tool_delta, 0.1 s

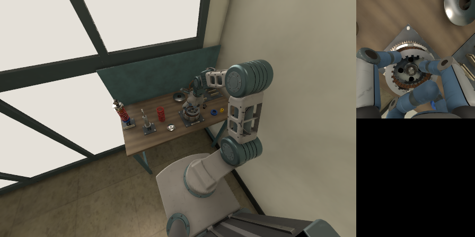R 101 646 572, -9 97 20, 92 1 39, 80, tips 0 -48 157, 22 0 158, 0 51 158, 24 0 98. Base. Camera 749, 0 81 59, 100 0 0

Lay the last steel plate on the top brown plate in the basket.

R498500508499500500485t500509498i500500500m500486498r500500501 B500500500
